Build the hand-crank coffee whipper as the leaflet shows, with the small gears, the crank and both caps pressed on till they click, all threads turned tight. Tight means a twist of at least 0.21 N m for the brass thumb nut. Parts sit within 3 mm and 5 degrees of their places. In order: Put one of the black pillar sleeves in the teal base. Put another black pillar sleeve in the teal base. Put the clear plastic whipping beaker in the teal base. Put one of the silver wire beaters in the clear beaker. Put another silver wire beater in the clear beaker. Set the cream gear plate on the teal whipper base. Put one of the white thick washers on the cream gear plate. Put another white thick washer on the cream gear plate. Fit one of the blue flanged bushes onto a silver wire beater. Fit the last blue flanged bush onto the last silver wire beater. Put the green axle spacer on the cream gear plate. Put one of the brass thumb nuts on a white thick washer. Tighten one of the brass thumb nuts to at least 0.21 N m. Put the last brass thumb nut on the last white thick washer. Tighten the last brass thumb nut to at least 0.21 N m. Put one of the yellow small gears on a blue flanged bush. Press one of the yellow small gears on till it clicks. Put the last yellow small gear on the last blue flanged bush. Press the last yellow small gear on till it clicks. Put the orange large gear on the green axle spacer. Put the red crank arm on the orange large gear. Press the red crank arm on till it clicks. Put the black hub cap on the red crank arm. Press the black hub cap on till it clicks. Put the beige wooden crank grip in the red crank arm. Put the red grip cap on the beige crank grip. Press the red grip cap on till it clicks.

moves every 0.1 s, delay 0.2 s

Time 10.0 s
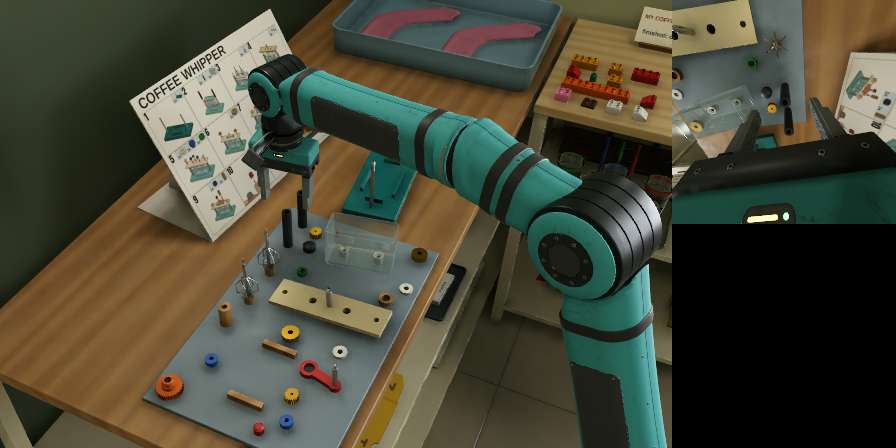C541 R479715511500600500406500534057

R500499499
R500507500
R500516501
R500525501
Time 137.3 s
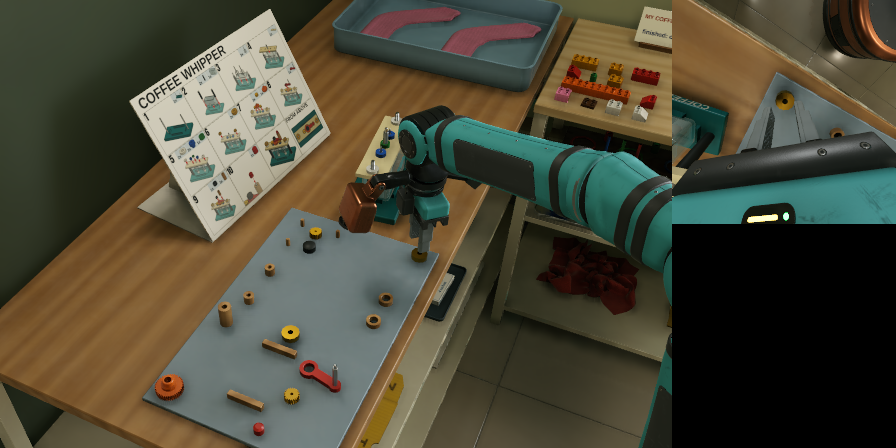C541 R539733502501600500529499404030

hold
R501499499500500500513
hold
hold
hold
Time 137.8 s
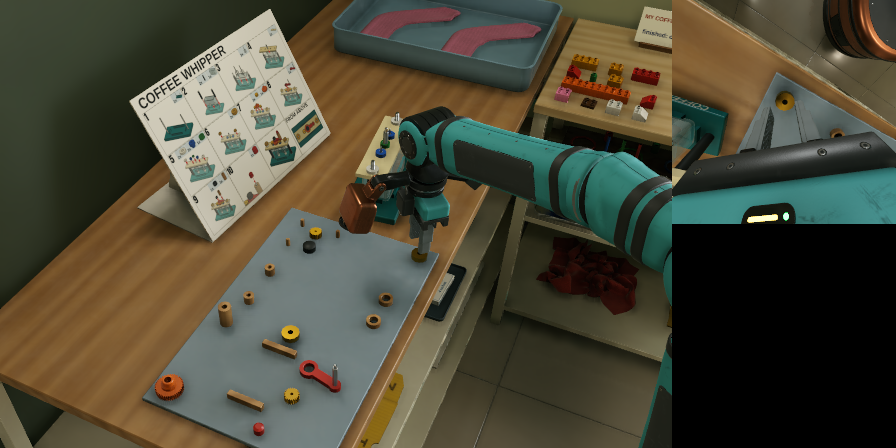C541 R539733502500600500529499404041

R501500499
R501508499
R500518499
R500522499
R500520499
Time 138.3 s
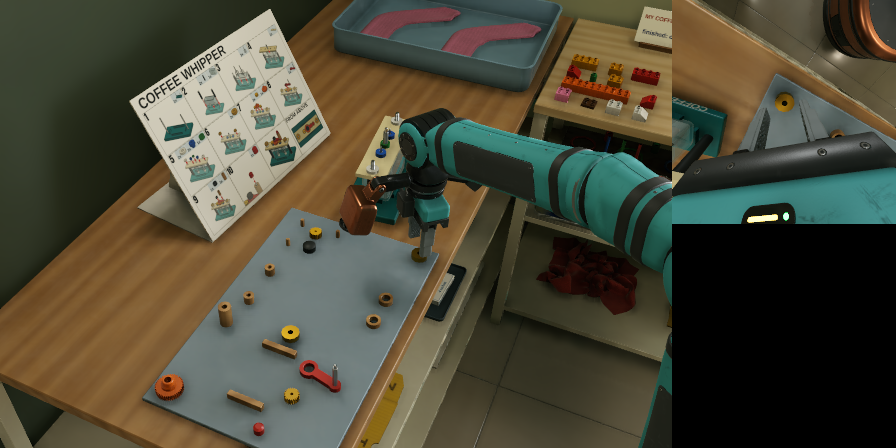C541 R539735502500600500529499404043

R501511499
hold
hold
hold
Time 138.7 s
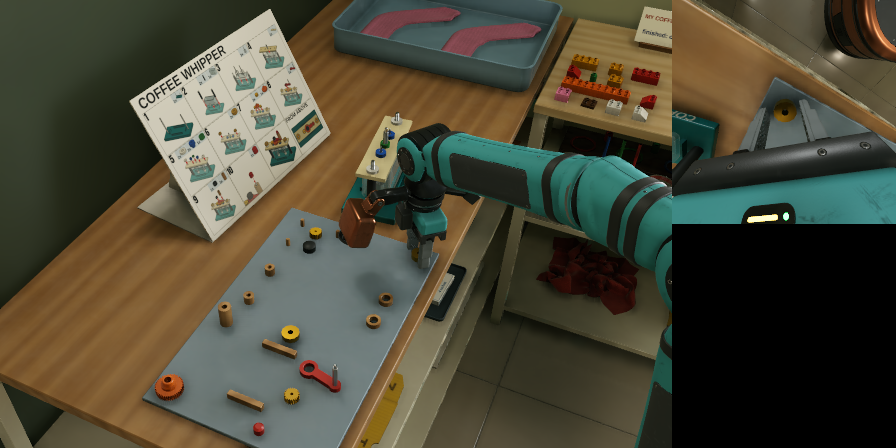C541 R539741502501600500529499404043

R501499499500500501460
R501499499500500501460
R501499499500500500464
hold
hold
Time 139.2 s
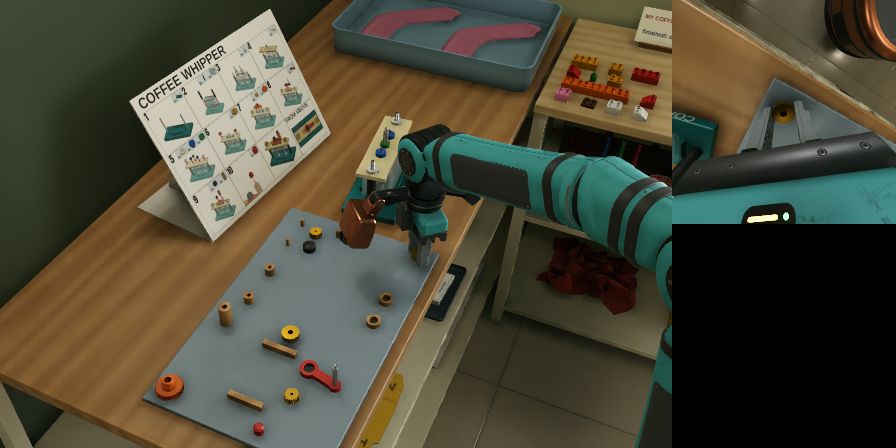C541 R539741502500600499529500404029

hold
R500484500
R498468503
R492453512501496500500
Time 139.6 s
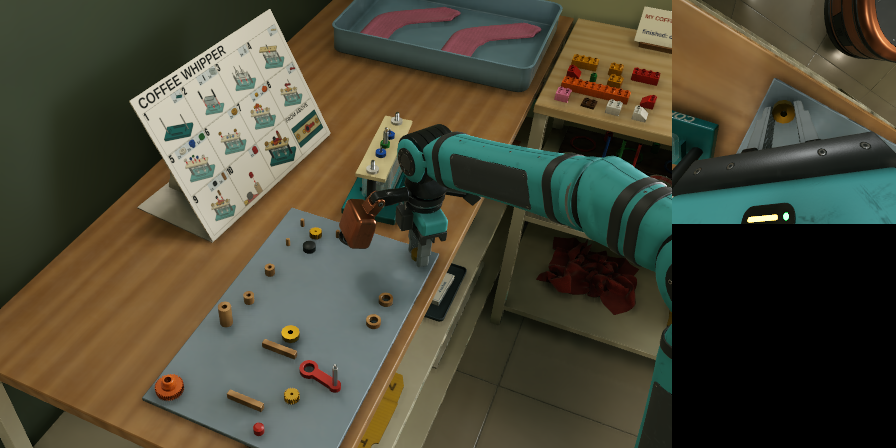C541 R539741502500600499529499404028

R486448523501492500500
R479451534500489500500
R475454541500488500500
R473457544500487500500
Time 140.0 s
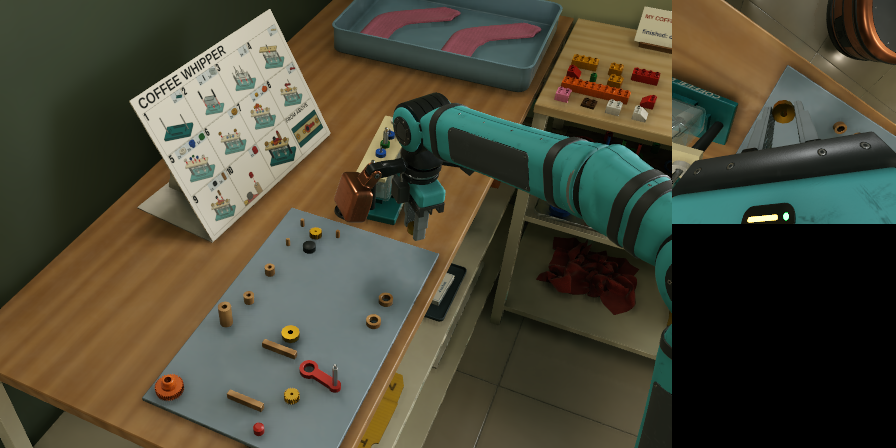C541 R536726507500600500534500406028

R473457544500487500500
R474457543500486500500
R474461541500487500500
R478476535500489500500
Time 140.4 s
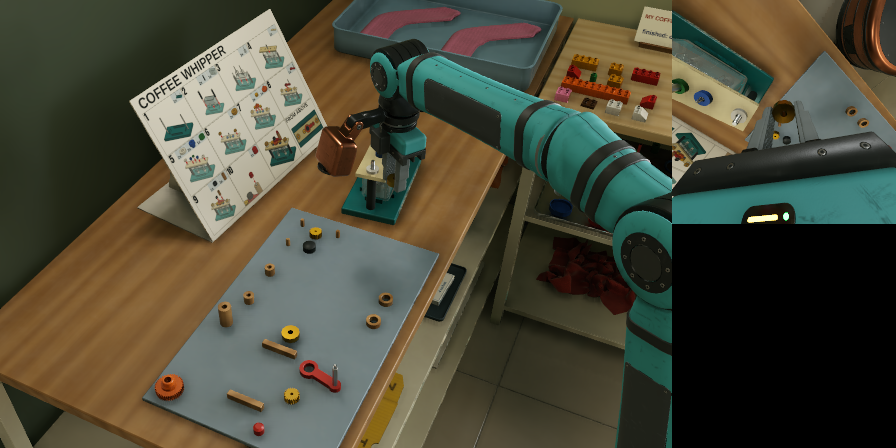C541 R526711522500600500548499413028

R483493527500492500500
R491508516500495501500
R496514507
R500512501
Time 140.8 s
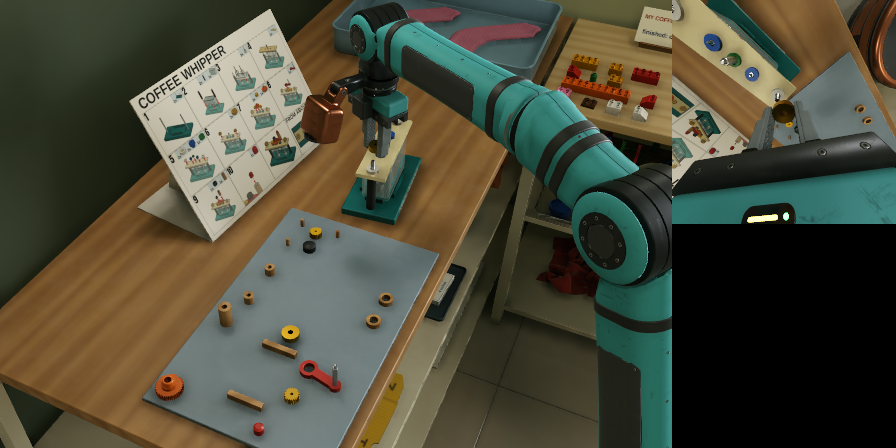C541 R519704534501600499559499419028

R501506499501500500500
hold
hold
hold
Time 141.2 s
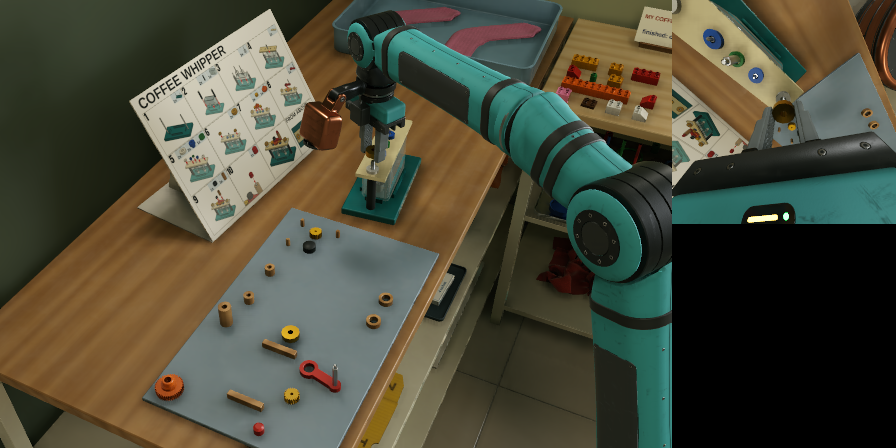C541 R518708536500600500560500420028

R500502499
R500506499
R501510499
R501511499
R501510499
